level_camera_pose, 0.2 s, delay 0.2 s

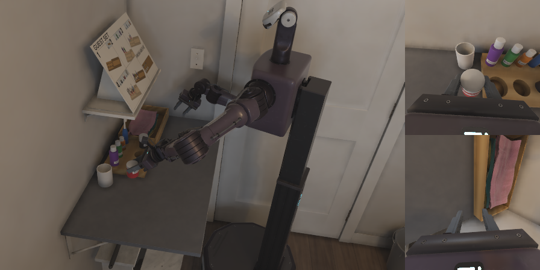R -44 1042 1710, -51 83 21, -85 -53 3, 45. L -229 1062 1254, -78 62 13, 16 0 99, 51. Base. Camera 1160, 4 57 82, 100 -7 0
R489761678449583521415447503045 L443766564422562513516500599051 B500500500

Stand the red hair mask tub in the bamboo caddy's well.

L443766580422562513516500599047
